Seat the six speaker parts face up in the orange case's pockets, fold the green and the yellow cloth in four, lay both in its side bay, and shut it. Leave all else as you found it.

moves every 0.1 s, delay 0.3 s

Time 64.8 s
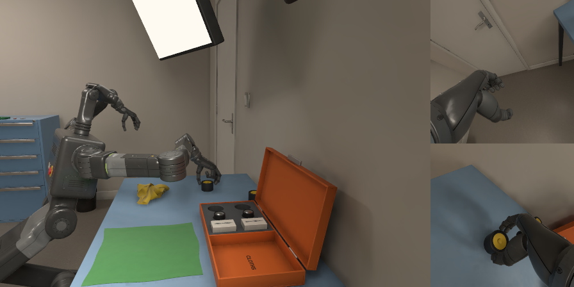C511 R492613582500600500599500514057t515511624i524582625m506582625r490540566l479540559e462570499 L372564691500600500416500445057t515489624i521417626m504417625r488416622l473415609e289562687

Rt501515498i499493499m500494498
R499497499t501517497i499489498m500490498r500500497
R499488499i499488499r500500497l501500498
R500476499l501501498e500489503
R501461497t501517498r499500497l500501498e499483502
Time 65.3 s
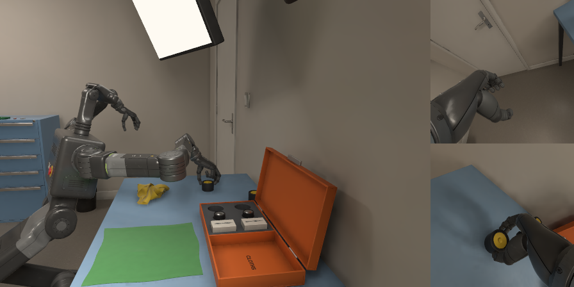C511 R492613582500600500599500514052t515514624i524581626m506581625r491540564l479540557e462570499 L372564691500600500416500445057t515489624i521417626m504417625r488416622l473415609e289562687

R504452492i499491499l500500498e497479497
R512459477t501518498r500500497l500500498
R520475462
R526490453t501518497r500501498l500501498
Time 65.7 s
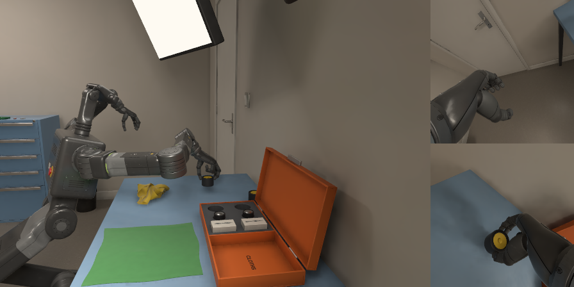C511 R492604581500600500599500513051t515514624i524580626m506579625r490540561l479540554e462566499 L372564691500600500416500445057t515489624i521417626m504417625r488416622l473415609e289563687

R527496451
R527498450
R527498451r500501499l500501499e485504468
R527499451
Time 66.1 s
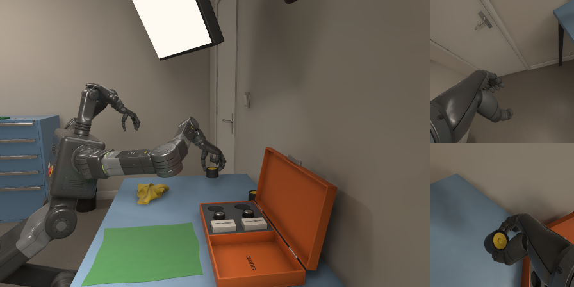C511 R499592568500600500599500514051t515514624i524580626m506579625r490540558l479541552e458563488 L372564691500600500416500445057t515489624i521417626m504417625r488416622l473415609e289562687

R526499451
R526499451r499502499
R527498451
R526498451
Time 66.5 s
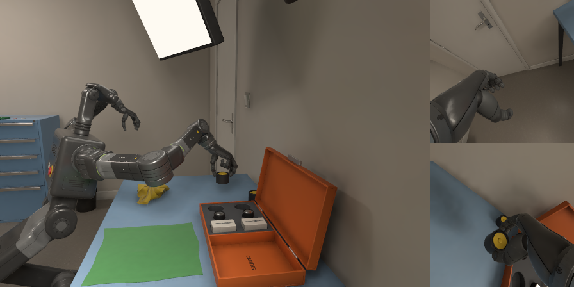C511 R510592547500600501599500514051t515514624i524580626m506579625r490542556l478542551e451566474 L372564691500600500416500445057t515489624i521417626m504417625r488416622l473415609e289562687

R525500453
R521506460
R516514469
R509519483
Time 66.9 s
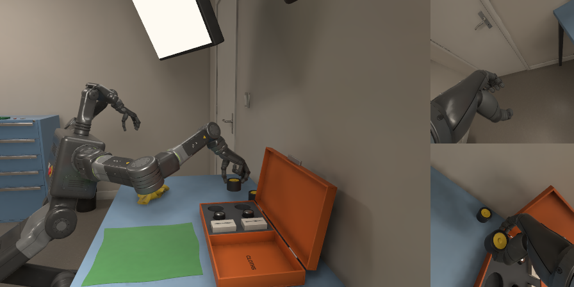C511 R521593525500600501599500514051t515514624i524580626m506579625r490543556l478542551e445569466 L372564691500600500416500445057t515489624i521417626m504417625r488416622l473415609e289562687

R503519494
R499512499
R498503500
hold
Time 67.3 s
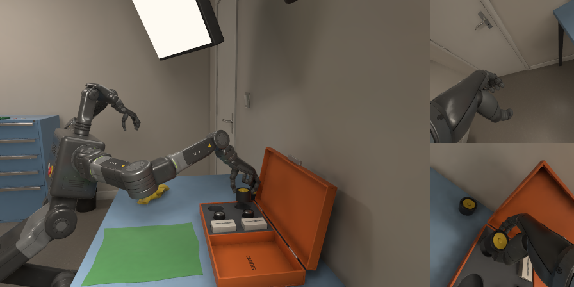C511 R527598511500600501599500514051t515514624i524580626m506579625r490543556l478542551e442571463 L372564690500600500416500445057t515489624i521417626m504417625r488416622l473415609e289562687

hold
hold
hold
R499497501
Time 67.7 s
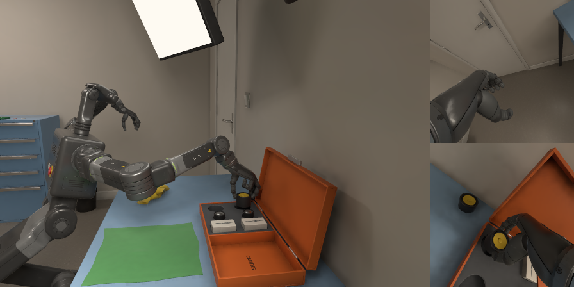C511 R527602511500600500599500514051t515514624i524580626m506579625r490543556l478542551e441571462 L372564690500600500416500445057t515489624i521417626m504417625r488416622l473415609e289562687

hold
R498497501
hold
R499498500
hold
R498499499
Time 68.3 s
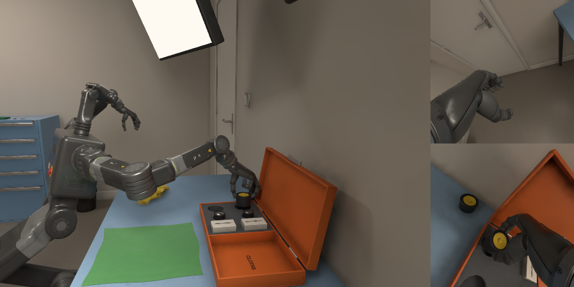C511 R527602512500600500599500514051t515514624i524580626m506579625r490543556l478542551e441571462 L372564690500600500416500445057t515489624i521417626m504417625r488416622l473415609e289562687

R497501498
R497502498
R497503499
R498503499
R499504499
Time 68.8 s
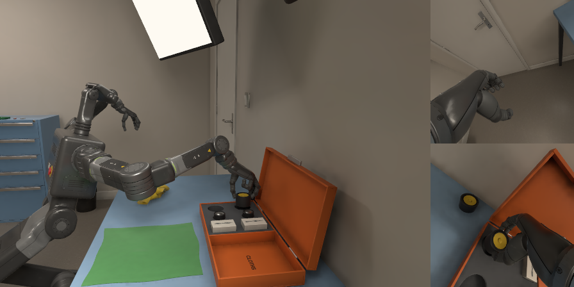C511 R527602511500600501599499513051t515514624i524580626m506579625r490543556l478542551e441572461 L372564690500600500416500445057t515489624i521417626m504417625r488416622l473415609e289562687

R499504499
R499504500
R499504500
R499503500
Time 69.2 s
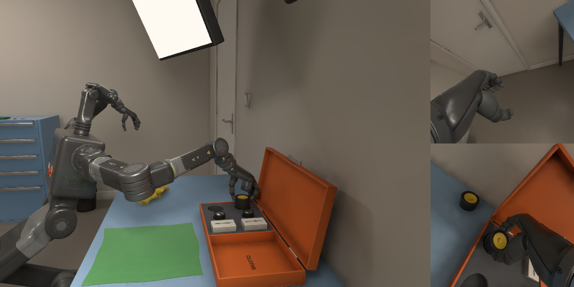C511 R527605511500600500599500514051t515514624i524580626m506579625r490543556l478542551e440572461 L372564690500600500416500445057t515489624i521417626m504417625r488416622l473415609e289562687

R499503499
R499504499
R499504500
R499504500
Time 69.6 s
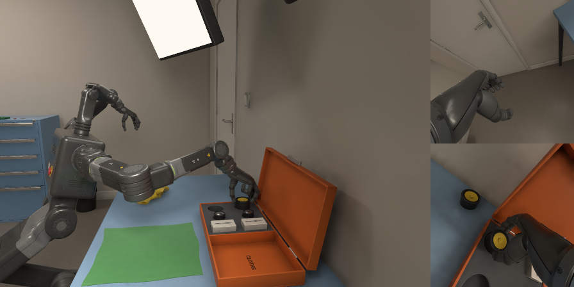C511 R527607511500600500599499514051t515514624i524580626m506579625r490543556l478542551e440572460 L372564690500600500416500445057t515489624i521417626m504417625r488416622l473415609e289562687

R499503500
R499503500
R499502500
hold
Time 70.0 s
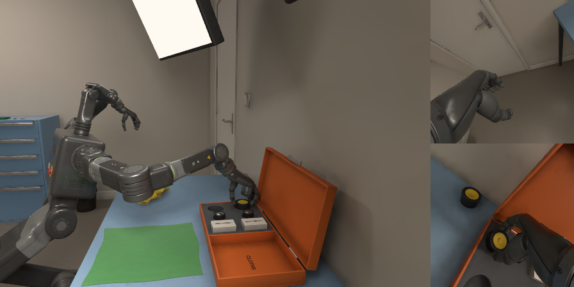C511 R527609511500600501599500513051t515514624i524580626m506579625r490543556l478542551e440573460 L372564690500600500416500445057t515489624i521417626m504417625r488416622l473415609e289562687

hold
R499498500
hold
hold
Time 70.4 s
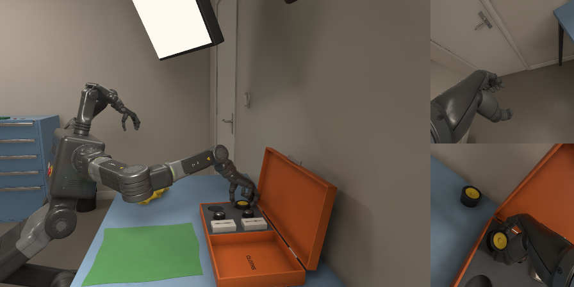C511 R527610511501600501599499513051t515514624i524580626m506580625r490543556l478542551e440573460 L372564691500600500416500445057t515489624i521417626m504417625r488416622l473415609e289562687

hold
R499499500t501515498i500492499m500493499
Rt500506500i500497500m500497500
Rt500499500i500501500m500501500
Rt500499500m500501500
Rt500499500i500502500m500502500
Rt500498500i500502500m500502500
Rt500495500i500505500m500504500
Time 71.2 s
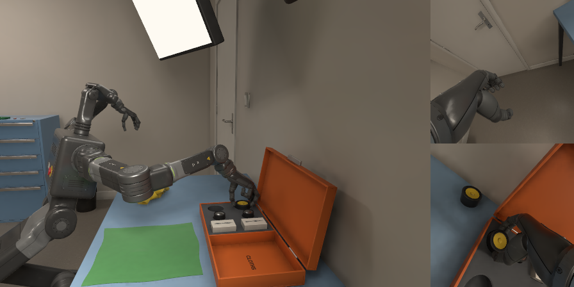C511 R527610511500600501599499513055t515511624i524582626m506582625r490543556l478542551e440573460 L372564691500600500416500445057t515489624i521417626m504417625r488416622l473415609e289562687

Rt500494500i500505500m500505500r500499502l500499501
Rt500496500r500498506l501498505
Rr500498504l500498504
Rm500501500r500498506l501498506
R499487500r500499505
R498473502t500499500i499502500m500502500l501499504
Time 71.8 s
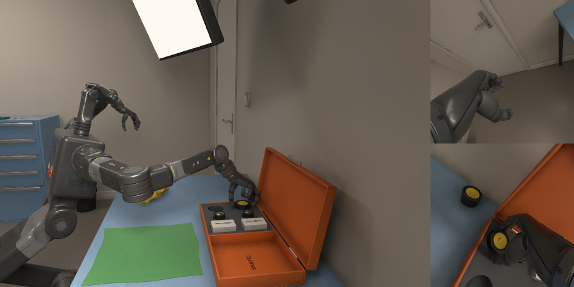C511 R527610511500600500599500514065t515506624i524587626m506586625r490542558l478541552e440573460 L372564691500600500416500445057t515489624i521417626m504417625r488416622l473415609e289562687

R493467515t500495500i499505500m500505500
R487470531i500505500m500505500r500500501l500500501
R484480544
R486491550
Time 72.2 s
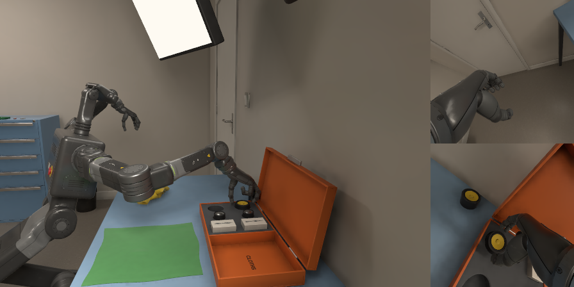C511 R526605512501600501599499514067t515506624i524588626m506587625r490540565l479539558e440572461 L372564690500600500416500445057t515489624i521417626m504417625r488416622l473415609e289562687

R499500550499500501500
R517503546e525494541
R534504535e523495543
R544504523e519496542
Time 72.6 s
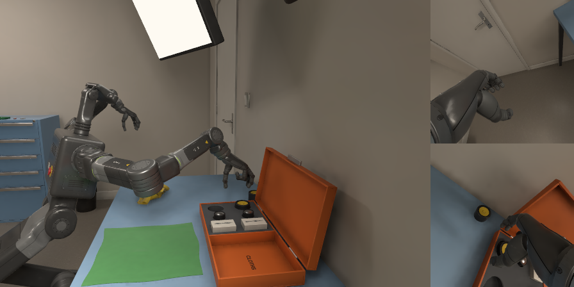C511 R522597528501600501599499513076t515501624i524592626m506592625r490540566l478539559e447571468 L372564691500600500416500445057t515489624i521417626m504417625r488416622l473415609e289562687

R541504513
R533502508
R518500503
R507499500
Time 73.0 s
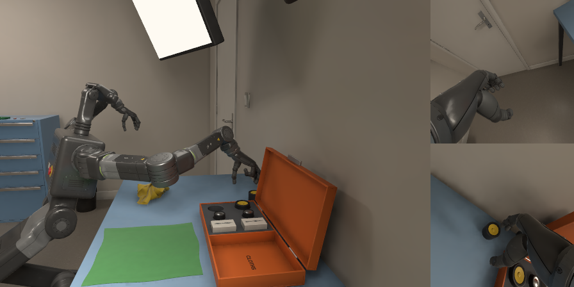C511 R535599544499600500599501514076t515501624i524592626m506592625r490540566l478539559e457569485 L372564691500600500416500445057t515489624i521417626m504417625r488416622l473415609e289562687

hold
hold
hold
hold
